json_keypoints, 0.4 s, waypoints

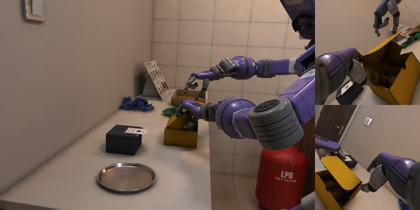R 555 -22 190, 32 35 -88, 65 60 47, 31, tips 15 15 124, 15 78 126, 6 43 74, -10 40 66. L 534 135 109, 60 -24 -77, -71 27 -64, 23, tips 15 -22 124, 15 -76 125, 7 -43 74, -10 -40 66. Base. Camera 176 1079 399, 43 -87 -22, -89 -45 5
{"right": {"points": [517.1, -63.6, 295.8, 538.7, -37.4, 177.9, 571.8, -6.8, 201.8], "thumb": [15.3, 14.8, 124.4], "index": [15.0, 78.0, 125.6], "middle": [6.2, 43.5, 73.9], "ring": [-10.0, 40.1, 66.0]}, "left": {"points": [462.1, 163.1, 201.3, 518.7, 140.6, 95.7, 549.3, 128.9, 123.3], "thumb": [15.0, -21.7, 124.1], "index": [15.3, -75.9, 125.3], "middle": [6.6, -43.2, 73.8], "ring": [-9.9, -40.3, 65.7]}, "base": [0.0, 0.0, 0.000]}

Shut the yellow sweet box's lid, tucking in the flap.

{"right": {"points": [496.5, 18.1, 311.0, 502.8, 23.7, 188.6, 544.2, 50.0, 202.6], "thumb": [15.2, 14.5, 124.5], "index": [15.0, 78.0, 125.7], "middle": [6.2, 43.5, 74.0], "ring": [-10.0, 40.1, 66.1]}, "left": {"points": [462.2, 163.1, 201.1, 526.8, 137.5, 102.7, 541.1, 132.1, 115.6], "thumb": [16.4, -47.0, 118.4], "index": [17.6, -49.4, 119.9], "middle": [6.6, -43.2, 68.4], "ring": [-9.9, -40.3, 60.4]}}
